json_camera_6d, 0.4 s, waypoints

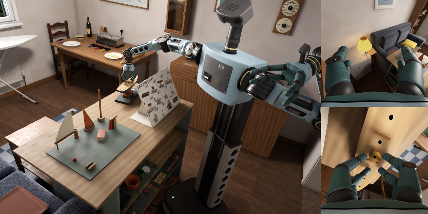R -248 -212 1752, -8 84 54, -100 -4 -8, 34, tips 18 -25 131, 19 26 131, -19 16 129, -19 -16 129. L 324 -61 664, -89 42 -18, -40 -54 74, 112, tips 19 66 131, 19 -66 131, -19 -66 131, -19 66 131. Base. Camera 924, 8 -84 -54
{"right": {"position": [-0.248, -0.212, 1.752], "rotation": [0.045, 0.541, -0.840, -0.996, -0.044, -0.082], "gripper": 0.034, "thumb": [0.018, -0.025, 0.131], "index": [0.019, 0.026, 0.131], "middle": [-0.019, 0.016, 0.129], "ring": [-0.019, -0.016, 0.129]}, "left": {"position": [0.324, -0.061, 0.664], "rotation": [-0.208, -0.731, -0.650, -0.403, -0.541, 0.738], "gripper": 0.112, "thumb": [0.019, 0.066, 0.131], "index": [0.019, -0.066, 0.131], "middle": [-0.019, -0.066, 0.131], "ring": [-0.019, 0.066, 0.131]}, "base": [0.000, 0.000, 0.000]}

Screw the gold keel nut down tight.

{"right": {"position": [-0.252, -0.213, 1.751], "rotation": [0.234, 0.539, -0.809, -0.969, 0.061, -0.240], "gripper": 0.035, "thumb": [0.018, -0.026, 0.131], "index": [0.019, 0.025, 0.131], "middle": [-0.019, 0.024, 0.131], "ring": [-0.019, -0.025, 0.131]}, "left": {"position": [0.324, -0.061, 0.664], "rotation": [-0.207, -0.731, -0.651, -0.403, -0.542, 0.737], "gripper": 0.112, "thumb": [0.019, 0.066, 0.131], "index": [0.019, -0.066, 0.131], "middle": [-0.019, -0.066, 0.131], "ring": [-0.019, 0.066, 0.131]}, "base": [0.000, 0.000, 0.000]}
